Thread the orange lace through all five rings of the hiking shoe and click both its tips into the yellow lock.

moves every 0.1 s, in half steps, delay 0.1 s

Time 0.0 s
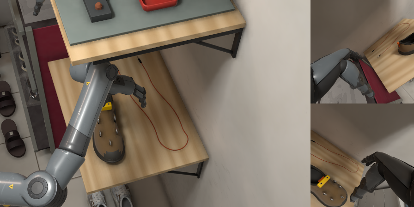C554 R491824486500600500596500528096t517487622i529606624m506607625r482607621e447801396 L427823579500600499404499472096t517513622i529394623m506393625r482393621e339837585

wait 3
Re501494498 Le496498498
R500502500e500488496 L500502500e493496496
Re501486494 Le491494495
Re501486494 Le489492494
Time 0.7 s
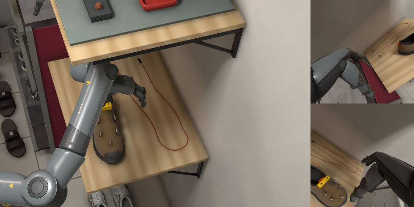C554 R491824486500600500596500527096t517487622i529606624m506607625r482607621e447799395 L427823579500600499404499472096t517513622i529394623m506393625r482393621e338836584

Re501484494 Le488490493
Re501480494 Le487488491
R498502499e501478494 Le487486491
Re501478494 Le485484490
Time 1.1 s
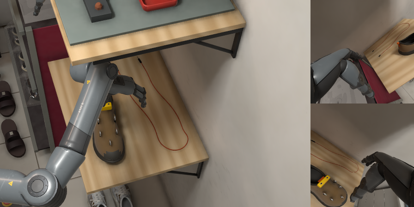C554 R491824486500600500596500527096t517487622i529606624m506607625r482607621e447794394 L427823580500600499404499472096t517513622i529394623m506393625r482393621e336833583

Re501476494 Le483482489
Re501474494 Le483480489
Re501476494 Le483480489
Re500476496 Le483480489
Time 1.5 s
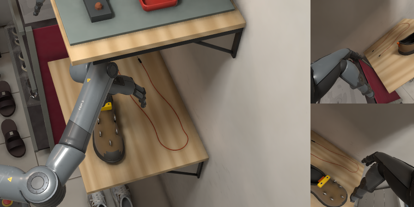C554 R491824486500600500596500527096t517487622i529606624m506607625r482607621e447789393 L427823580500600499404499472096t517513622i529394623m506393625r482393621e332829580

Re500476496 Le483478489
Re500476496 L500500500e483478489
R498500499e500476496 Le486478488
R498500499e499478497 Le485478490
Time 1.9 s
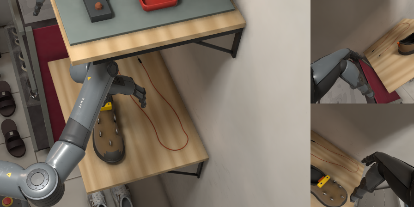C554 R491824486500600500596500527096t517487622i529606623m506607625r482607621e448784392 L427823580500600499404499471096t517513622i529394623m506393625r482393621e328824578

Re501480498 Le487480491
Re501482498 Le489482492
Re501486498 L500498500e492484493
Re500490500 Le494488494
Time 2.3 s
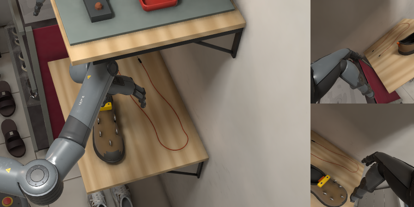C554 R491824486500600500596500527096t517487622i529606624m506607625r482607621e448780392 L427823579500600499404499471096t517513622i529394623m506393625r482393621e326820576

R500498500
L500498500
hold
hold
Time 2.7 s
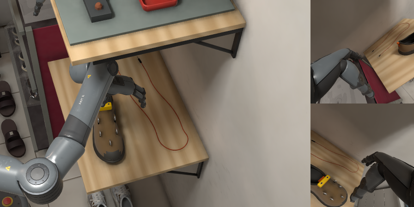C554 R491824486500600500596500527096t517487622i529606623m506607625r482607621e448779392 L427823579500600499404499472096t517513622i529394623m506393625r482393621e325819576

hold
B498500503
B492500515
B484500529
R492496502 B481499537
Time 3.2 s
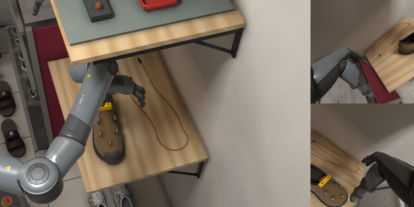C554 R489824489500600500595500530096t517487622i529606623m506607625r482607621e447779395 L423823581499600499405499469096t517513622i529394623m506393625r482393621e318819574

B486500528
hold
R512504496
R518508495501500503500
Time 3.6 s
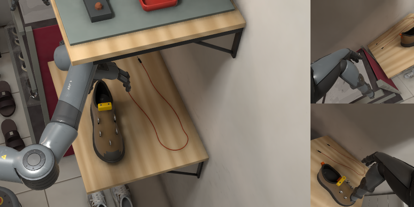C554 R479823498501600500593499536096t517487622i529606623m506607625r482607621e446779400 L406822585501600499407500463096t517513622i529394623m506393625r482393621e308820571

hold
R493496500
hold
hold
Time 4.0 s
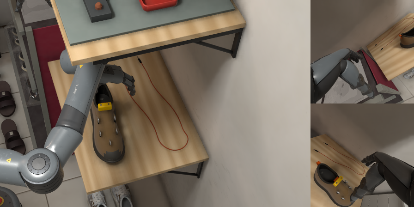C554 R482823496500600500593500536096t517487622i529606623m506607625r482607621e446779399 L409823584500600499407500463096t517513622i529394623m506393625r482393621e309819572

hold
hold
hold
hold
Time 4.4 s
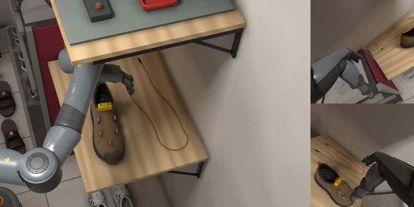C554 R482824497500600500593500536096t517487622i529606623m506607625r482607621e446779399 L410823584500600499407499463096t517513622i529394623m506393625r482393621e309819572

R491500506503500502500
R484506513510502507500
R473510523517504514500e499504497 Le500500500
R460510531525504521500e501502496
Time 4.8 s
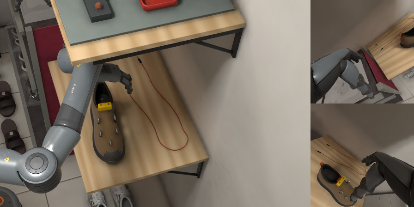C554 R479825499497600505594501535096t517487622i529606623m506607625r482607621e446780399 L409823584500600499407500463096t517513622i529394623m506393625r482393621e309819572

R448508540532506528500e499508494
R434506545539510535500e498512492
R424498553544514546500e498516492
R418490556547520555500e498520489
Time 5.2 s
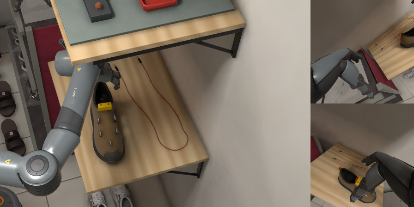C554 R466826509475592531594515531096t517487622i529606623m506607625r482607621e446783397 L409823584500600499407500463096t517513622i529394623m506393625r482393621e309820572

R413478555551526565500e497516486
R411466552552530577500e496520488
R419450547553534590500e495524482
R434438543551540601500e494526484
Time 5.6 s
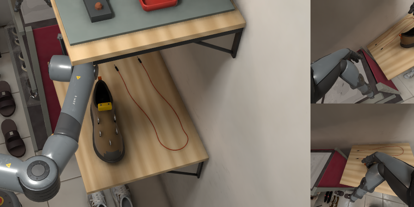C554 R446819523447552567582551526096t517487622i529606623m506607625r482607621e445786395 L409823584500600499407499463096t517513622i529394623m506393625r482393621e309820572

R454432534547546610500e493526481
R476428525545550621500e492528483
R504432512541554630500e490532482
R538438501537554632500e490528479
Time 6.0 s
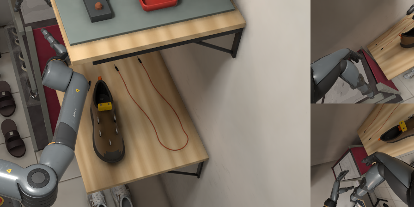C554 R438801530464480591528591531096t517487622i529606623m506607625r482607621e444792391 L409823584500600499407499463096t517513622i529394623m506393625r482393621e309819572

R568448487536556634500
R590466476535558636500
R596472467539556633500
R590458466547552629500
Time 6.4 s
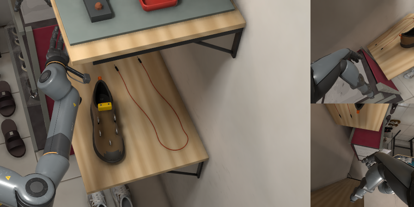C554 R456790527539456581459570559096t517487622i529606623m506607625r482607621e442796387 L409823584500600499407500463096t517513622i529394623m506393625r482393621e309819572

R579452463552552625500e497514501
R570470460550550621500e501504503
R557496456546548619500e499508504
R542522454541548616500e498514506
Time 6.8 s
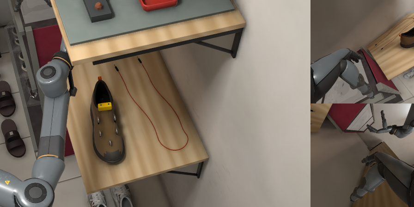C554 R475784517589498545455494589096t517487622i529606623m506607625r482607621e441798387 L409823584500600499407499463096t517513622i529394623m506393625r482393621e309819572

R524540453534546611500e498512506
R504554454527546604500e499510504
R487560458521546595500e499508504
R471560460513542585500e499508504
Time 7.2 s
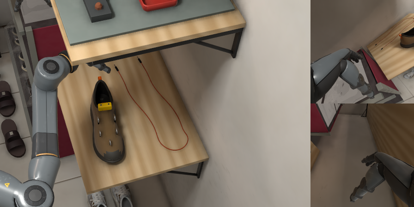C554 R478796507575562523510455589096t517487622i529606623m506607625r482607621e441800388 L409823584500600499407499463096t517513622i529394623m506393625r482393621e309819572

R461556460507540577500e499506504
R456552461503538569500e499506504
R455544463499534557500e499504504
R453540466494530549500e501504503
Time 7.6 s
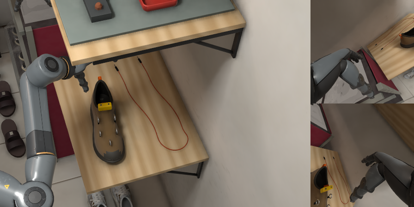C554 R469809498535593511557469576096t517487622i529606623m506607625r482607621e440802388 L409823584500600499407500463096t517513622i529394623m506393625r482393621e309819572

R456532469494526542500e501502503
R463524473492522533500
R469518477492518526500
R475512484494512520500
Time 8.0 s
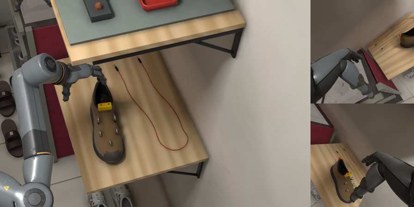C554 R459817491508600503576492564096t517487622i529606623m506607625r482607621e440803389 L409823584500600499407499463096t517513622i529394623m506393625r482393621e309820572

R483508486495508511500
R493504493497504505500
hold
R500500500
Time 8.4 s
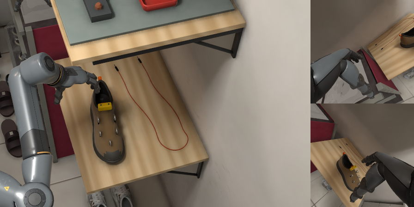C554 R456818489500600500580500560096t517487622i529606623m506607625r482607621e440803389 L409823584500600499407500463096t517513622i529394623m506393625r482393621e309819572

hold
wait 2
Rm500487500r500495501
Rm500461491r502473499
Ri500499500m500443469r505441478
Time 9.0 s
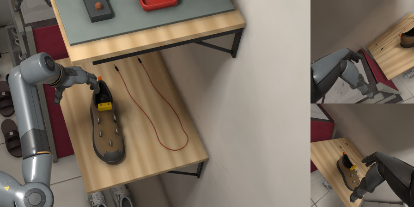C554 R456818489500600500580500561095t517487622i529606623m506592624r483599622e440803389 L409823584500600499407500463096t517513622i529394623m506393625r482393621e309819572

Rm500452455r504440453
Rm500474460r502463448
hold
Rm500499492r500499490
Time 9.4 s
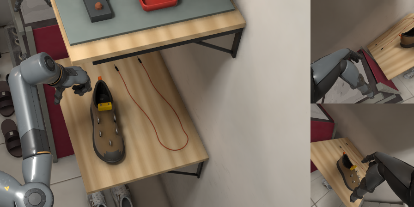C554 R456818489500600500580500561071t517487622i529605624m506544577r487540570e440803389 L409823584500600499407500463096t517513622i529394623m506393625r482393621e309819572

Rr500500496
R503500502t500504501i499491501m500500499r500500498 L502500497
R511502505t500510502i499485502 L510502488498500499500
R522506510t500511502i499484498 L525504473494502498500
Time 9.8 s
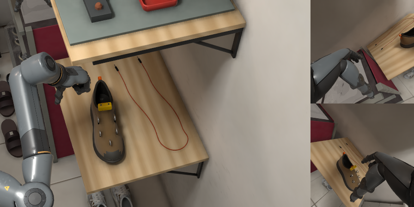C554 R457818490500600500580500561063t517491623i528597625m506544575r487540567e441803389 L410823583500600499407500463096t517513622i529394623m506393625r482393621e309820572

R541512518t500512500i499487492 L543508456492504497500
R556516525t500511496i499488486 L557510442489504498500
R565518528t500510491i499489487 L567510431486506496500
R567518530t500512485i499490492 L570512426484506495500
